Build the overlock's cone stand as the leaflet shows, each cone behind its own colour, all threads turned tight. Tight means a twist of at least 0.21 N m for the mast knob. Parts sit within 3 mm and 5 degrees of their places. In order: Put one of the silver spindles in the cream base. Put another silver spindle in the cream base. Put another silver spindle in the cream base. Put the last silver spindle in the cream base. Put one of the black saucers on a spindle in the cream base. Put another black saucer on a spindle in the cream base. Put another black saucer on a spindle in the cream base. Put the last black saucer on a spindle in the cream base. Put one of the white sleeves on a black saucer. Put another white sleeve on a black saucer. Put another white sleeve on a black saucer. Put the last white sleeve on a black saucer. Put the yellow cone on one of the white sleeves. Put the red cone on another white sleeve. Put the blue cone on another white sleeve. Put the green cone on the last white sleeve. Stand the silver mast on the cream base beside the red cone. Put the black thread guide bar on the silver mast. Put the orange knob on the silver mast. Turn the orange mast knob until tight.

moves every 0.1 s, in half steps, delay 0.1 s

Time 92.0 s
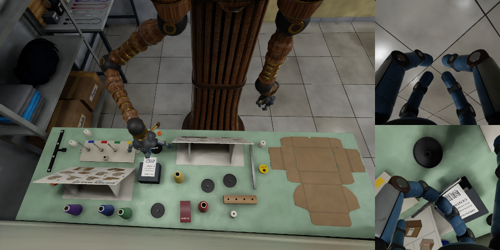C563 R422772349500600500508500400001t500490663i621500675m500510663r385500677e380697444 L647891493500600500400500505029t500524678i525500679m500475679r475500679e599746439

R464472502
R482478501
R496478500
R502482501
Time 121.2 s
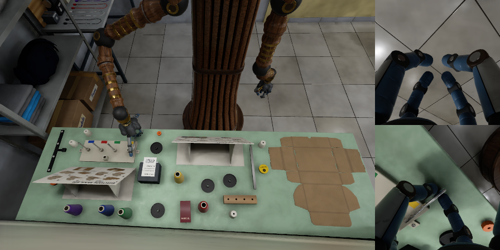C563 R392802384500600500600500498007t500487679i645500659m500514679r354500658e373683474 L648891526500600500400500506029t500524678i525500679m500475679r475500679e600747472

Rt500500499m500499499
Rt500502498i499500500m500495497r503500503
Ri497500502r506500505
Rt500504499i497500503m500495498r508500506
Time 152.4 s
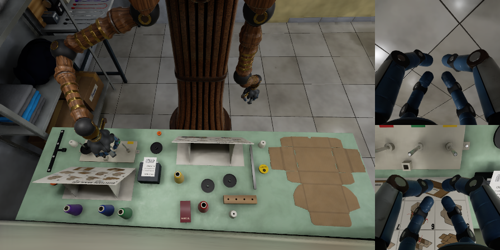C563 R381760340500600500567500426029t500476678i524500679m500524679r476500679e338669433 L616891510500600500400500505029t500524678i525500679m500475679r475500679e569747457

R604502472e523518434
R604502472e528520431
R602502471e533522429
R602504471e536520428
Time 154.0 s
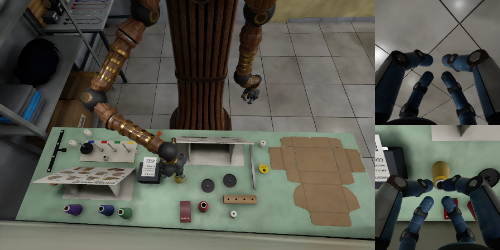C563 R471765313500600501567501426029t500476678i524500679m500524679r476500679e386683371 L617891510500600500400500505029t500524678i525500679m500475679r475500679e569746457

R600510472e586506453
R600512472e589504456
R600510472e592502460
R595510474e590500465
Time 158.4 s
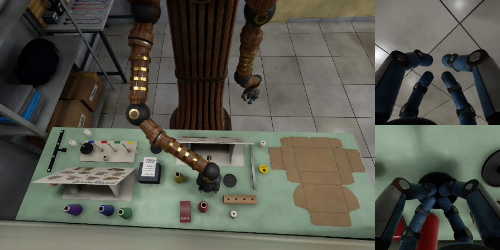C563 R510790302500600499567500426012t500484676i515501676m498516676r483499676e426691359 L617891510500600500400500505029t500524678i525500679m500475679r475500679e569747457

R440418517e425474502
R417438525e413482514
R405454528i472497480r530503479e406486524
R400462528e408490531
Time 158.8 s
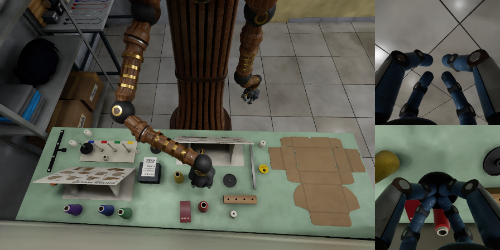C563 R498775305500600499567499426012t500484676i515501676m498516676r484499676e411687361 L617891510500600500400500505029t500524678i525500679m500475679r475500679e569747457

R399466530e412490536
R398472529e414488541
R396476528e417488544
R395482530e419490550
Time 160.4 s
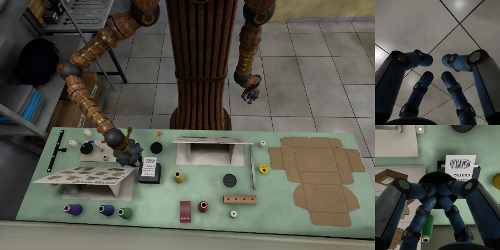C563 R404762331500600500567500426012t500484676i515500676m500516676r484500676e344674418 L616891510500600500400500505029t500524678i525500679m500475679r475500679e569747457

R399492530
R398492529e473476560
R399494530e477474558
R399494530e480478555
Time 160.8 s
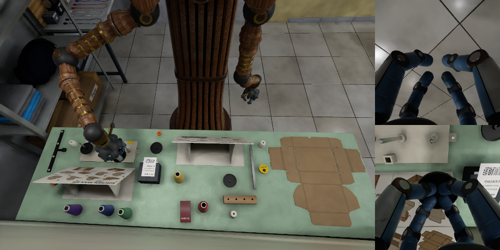C563 R381761337500600500567500426012t500484676i515500676m500516676r484500676e338669432 L616891511500600500400500505029t500524678i525500679m500475679r475500679e569747457

R398492529e483480554
R399492530e486482551
R399492530e490482543
R404494530e491484540
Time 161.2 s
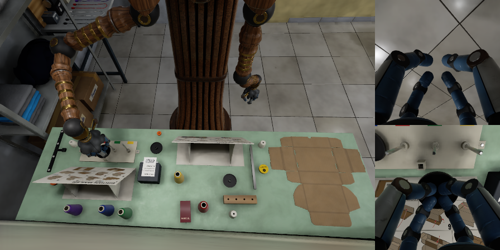C563 R357760343500600500567500426012t500484676i515500676m500516676r484500676e335665444 L616891511500600500400500506029t500524678i525500679m500475679r475500679e568747457

R414494528
R435494519
R457494514i472500481m502471481r530500479
R482496507
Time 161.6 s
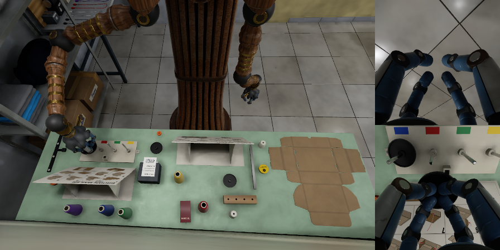C563 R341759348501600500567499426012t500484676i515500676m500516676r484500676e334663449 L616891511500600500400500505029t500524678i525500679m500475679r475500679e568747457

hold
hold
hold
hold
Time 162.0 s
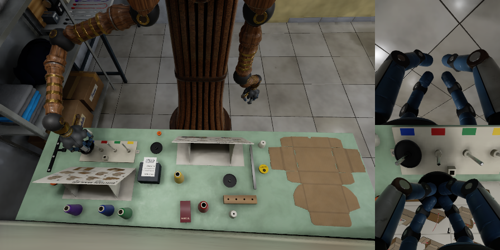C563 R339759349500600500567500426012t500484676i516500677m500515677r484500676e334663450 L617891510500600500400500505029t500524678i525500679m500475679r475500679e568747457

R504496502
R505496502
hold
hold
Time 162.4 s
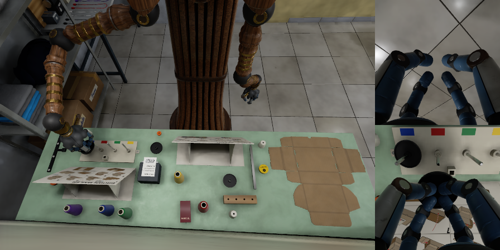C563 R339759349500600500567500426012t500484676i516500677m500515677r484500676e334663450 L616891511500600500400500505029t500524678i525500679m500475679r475500679e568747457

hold
R504504521
R505512539
R505518544e501506538
R506522540e502504531
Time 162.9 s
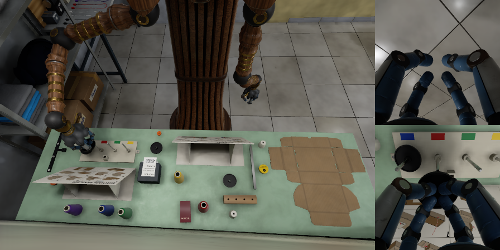C563 R339761354500600500567500426012t500484676i516500677m500515677r484500676e334664456 L616891510500600500400500506029t500524678i525500679m500475679r475500679e568747457

R505524528
R503522512
R503514503
hold
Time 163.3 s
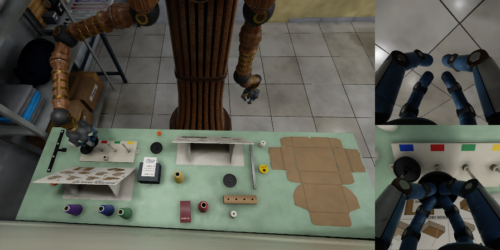C563 R340766359500600500567500426012t500484676i516500677m500515677r484500676e335666458 L616891511500600500400500505029t500524678i525500679m500475679r475500679e569747457

hold
hold
R503510503
R503524503
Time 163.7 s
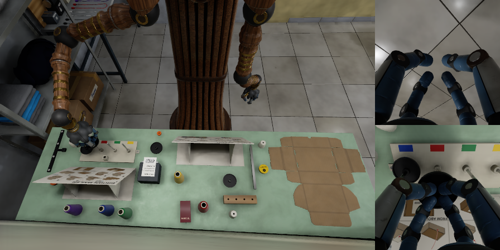C563 R340768359500600500567500426012t500484676i516500677m500515677r484500676e335667458 L616891511500600500400500505029t500524678i525500679m500475679r475500679e569747457

R502538501
R500550500
R504560502
R501564503
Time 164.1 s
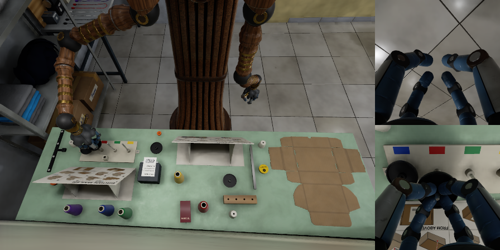C563 R340779359500600500567500426012t500484676i516500677m500515677r484500676e337674456 L616891511500600500400500505029t500524678i525500679m500475679r475500679e569747457

R502562501e512530488
R502556501e510524487
R504542502
R501528503
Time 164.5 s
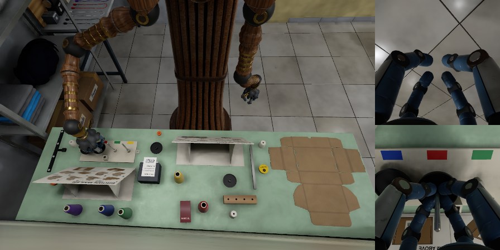C563 R340792359500600500567500426012t500484676i516500677m500515677r484500676e340680454 L616891511500600500400500505029t500524678i525500679m500475679r475500679e569747457

R501514503
hold
hold
Rt500510494i485500491m501484491r516500490
Rt500499500i499500500m500499500r501500500
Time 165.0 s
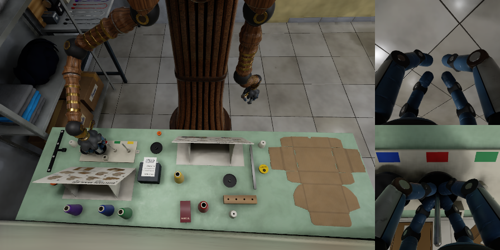C563 R340794359500600500567500426013t500483677i516500677m500516677r484500676e340681454 L617891511500600500400500505029t500524678i525500679m500475679r475500679e569747457

Ri501500500m500501500r499500500
Rt500499500i501500500m500502500r499500500
Rt500499499i502500499m500502499r499500499
Rr499500499
Rt500499499
Rt500499500m500501500r499500500
hold
Rt500500501
R502484501
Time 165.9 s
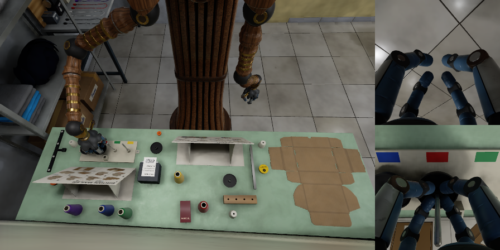C563 R340794359500600500567500426019t500480676i519500676m500519677r481500676e340681454 L616891511500600500400500505029t500524678i525500679m500475679r475500679e569747457

R502462501t500501500
R502436501t500499500i502500501m500502501r499500501
R504412502t500497501i503500501m500503501r497500501
R502396501t500496502i504500502m500504502r496500502e479444513
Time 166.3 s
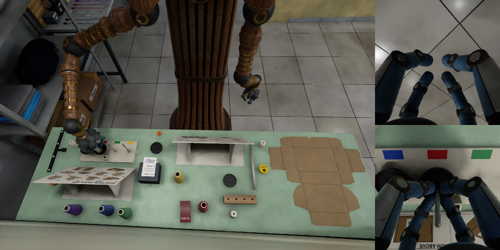C563 R340786359500600500567500426019t500481677i519500677m500519677r481500677e339677455 L616891510500600500400500505029t500524678i525500679m500475679r475500679e569747457

R501392503e479438513
R516398498t500498501e483446508
R539408491i502500501m500502501e487456499
R565432482r499500500e493474482
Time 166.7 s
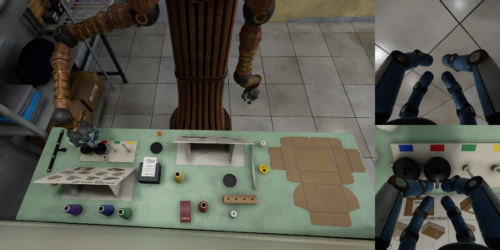C563 R342761358499600499567500426027t500477679i523500678m500523679r477500678e334663458 L616891511500600500400500505029t500524678i525500679m500475679r475500679e569747457

R587466475m500501500e498494464
R602492471
R605502470
R605504470
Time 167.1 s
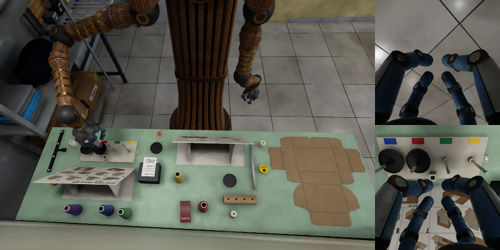C563 R358755354499600500567500426028t500476679i524500679m500524679r476500678e334663452 L617891511500600500400500505029t500524678i525500679m500475679r475500679e569747457

R602506471e512522438
R603506469e515518432
R601504468e518520429
R603504469e523524427
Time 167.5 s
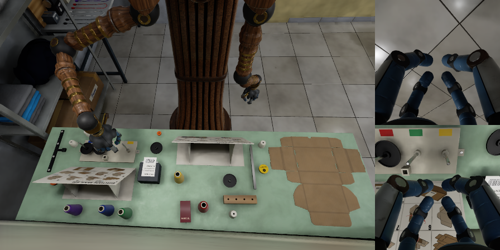C563 R384756345500600500567500426028t500476679i524500679m500524679r476500678e338668434 L617891511500600500400500505029t500524678i525500679m500475679r475500679e569746457

R604506467e527526424
R602504466
R600504467
R601504468
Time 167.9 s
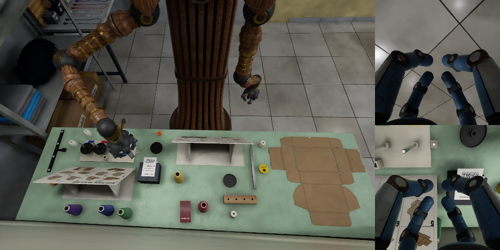C563 R404758339500600500567501426028t500476679i524500679m500524679r476500678e343673421 L616891510500600500400500505029t500524678i525500679m500475679r475500679e568747457

R602506466e546520420
R602506466e551518420
R601504468e554518423
R601504468e559518425
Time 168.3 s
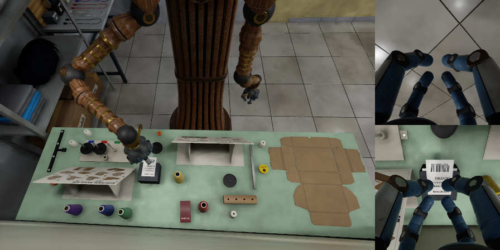C563 R426759331500600501567501426028t500476679i524500679m500524679r476500678e353678403 L617891511500600500400500505029t500524678i525500679m500475679r475500679e569747457

R602504471e563518427
R602506471e566516430
R602506471e571516433
R602504473e574512436
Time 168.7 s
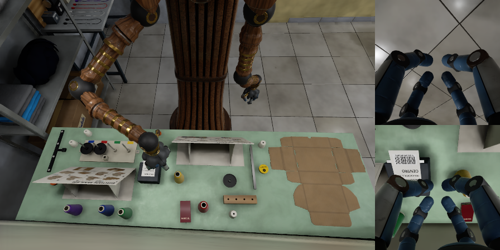C563 R452761323500600501567501426028t500476679i524500679m500524679r476500678e371682383 L617891510500600500400500505029t500524678i525500679m500475679r475500679e568747457

R601504474e577510440
R603504475e580510443
R602506477e582508447
R603506480e584506452
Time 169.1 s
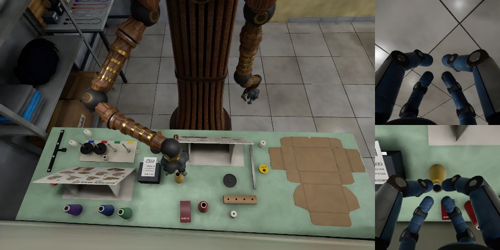C563 R472762317500600501567501426028t500476679i524500679m500524679r476500678e385683373 L617891511500600500400500505029t500524678i525500679m500475679r475500679e569747457

R603506480e587504455
R604506482e590502459
R603504484e590502463
R602504486e592500469
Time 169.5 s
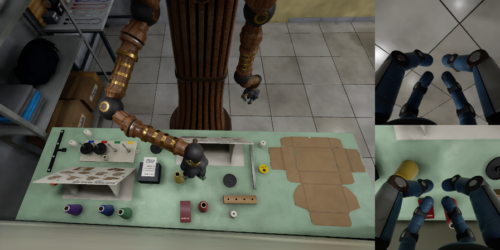C563 R498764312500600501567501426028t500476679i524500679m500524679r476500678e410684360 L617891511500600500400500505029t500524678i525500679m500475679r475500679e569747457

R603504489e595498472
R603504490e598496475
R604504493e598494482
R600506496e598494486
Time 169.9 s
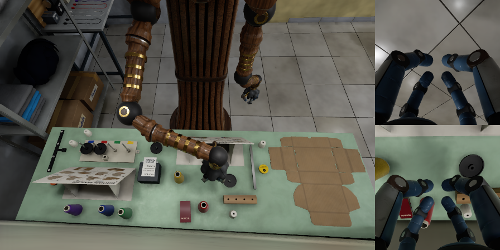C563 R521766309499600501567501426028t500476679i524500679m500524679r476500678e432683355 L617891510500600500400500505029t500524678i525500679m500475679r475500679e569746457

R594512500e593496493
R576514501
R552512501
R526508501
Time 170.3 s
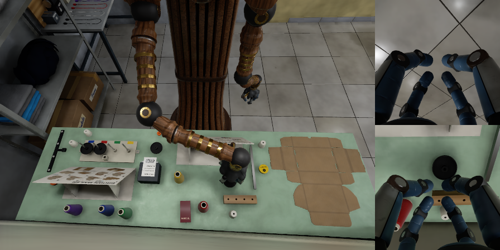C563 R540768309499600501567501426028t500476679i524500679m500524679r476500678e447682354 L617891510500600500400500505029t500524678i525500679m500475679r475500679e569747457

R506502501
R499498502
hold
hold
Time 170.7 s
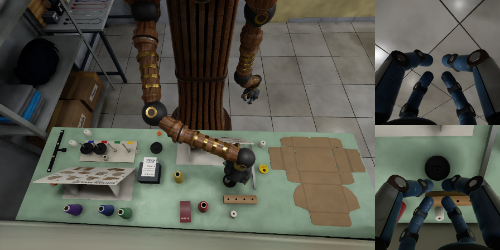C563 R543770309500600500567500426028t500476679i524500679m500524679r476500678e451683354 L617891510500600500400500505029t500524678i525500679m500475679r475500679e568747457

hold
R497498501
R496498500
R495498502
hold
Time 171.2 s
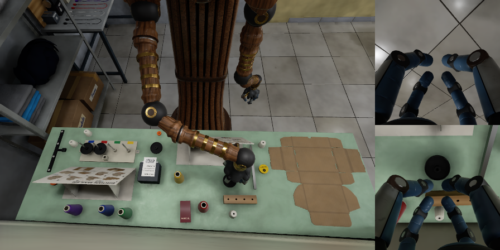C563 R543770309500600500567500426028t500476679i524500679m500524679r476500678e451683354 L617891511500600500400500505029t500524678i525500679m500475679r475500679e569747457

R497498501
hold
R499502502t500498500i502500500m500502500r498500500
R498520504
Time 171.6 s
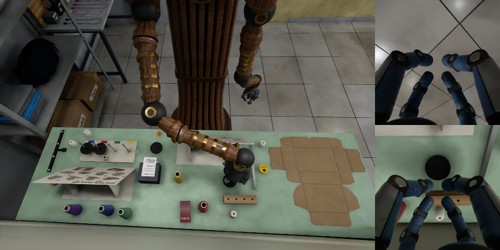C563 R543770309500600500567500426028t500476679i524500679m500524679r476500678e450683354 L617891510500600500400500505029t500524678i525500679m500475679r475500679e569747457

R498542504
R499568502e520522513
R497584501
R497580501
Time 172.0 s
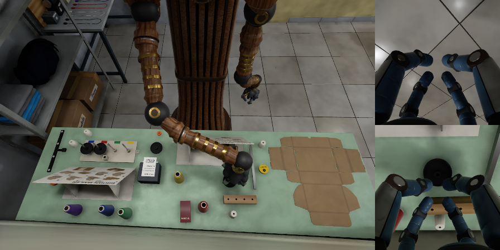C563 R543782309500600501567501426032t500474679i526500679m500526679r474500678e453686356 L617891511500600500400500505029t500524678i525500679m500475679r475500679e569747457

R499570502
R499558502
R498550504
R497540501
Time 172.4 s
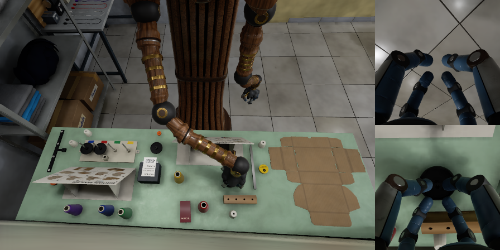C563 R543798309500600501567501426032t500474679i526500679m500526679r474500678e460694362 L617891510500600500400500505029t500524678i525500679m500475679r475500679e569747457

R497530501e517504505
R497516501e510500502
hold
hold
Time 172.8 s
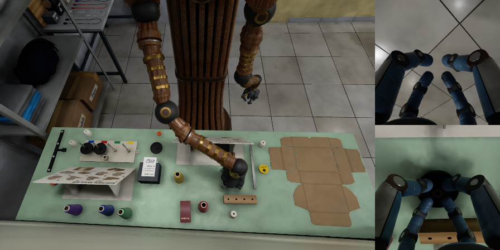C563 R543802308500600500567500426031t500475678i525500678m500525678r474500678e462694362 L617891511500600500400500505029t500524678i525500679m500475679r475500679e569746457

Rr500500501
Rt500502501i498501501m500498501r502500501
Rt500507501i493500501m500493501r507500501
Rt500509500i491500500m500491500r509500500
Rt500510495i486500493m500486493r515500493
Rt500518489i473500483m500473483r527500483
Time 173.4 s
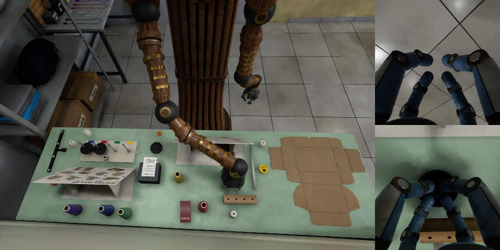C563 R543802308500600500567500426021t500480679i520500679m500521679r479500679e462694362 L617891511500600500400500505029t500524678i525500679m500475679r475500679e569747457

R498504504t500523485i467499476m500468477r532500477
R498496504t500521487i468499478m500470479r530500479
R498476504i469499479
R498450504
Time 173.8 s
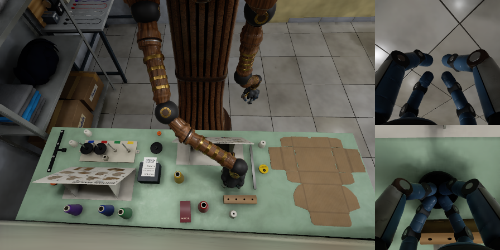C563 R543802309500600500567500426012t500484677i516500677m500516676r485500676e461694362 L617891510500600500400500505029t500524678i525500679m500475679r475500679e568747457

R497422501
R497404501e470464474
R495396502e471458472
R487396505e465460476
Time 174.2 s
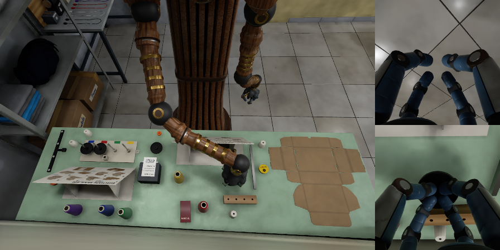C563 R543787309500600499567499426012t500484677i516500677m500516676r485500676e455690358 L617891510500600500400500505029t500524678i525500679m500475679r475500679e568747457

R463408510e444470482
R434424515e424480489
R412448520e409494499
R401464522e403500507
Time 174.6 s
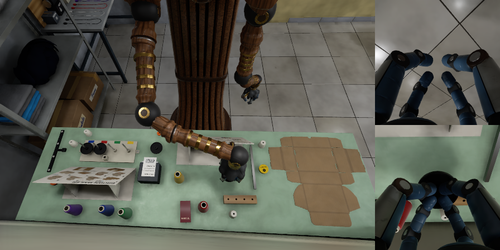C563 R533766311500600499567499426012t500484677i516500677m500515676r485500676e435683354 L617891511500600500400500505029t500524678i525500679m500475679r475500679e569746457

R397474525e402502514
R398476523e404500519
R396478522e407498522
R396476524i469498479m501471480e409496528
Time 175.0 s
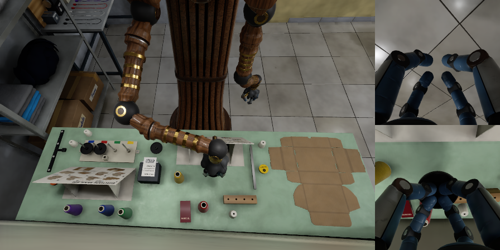C563 R511760315501600499567499426012t500484677i516500677m500515676r485500676e412683359 L617891510500600500400500505029t500524678i525500679m500475679r475500679e568747457

R396476524e409494532
R396478524e412492536
R397478525e415492539
R397476525e417490544
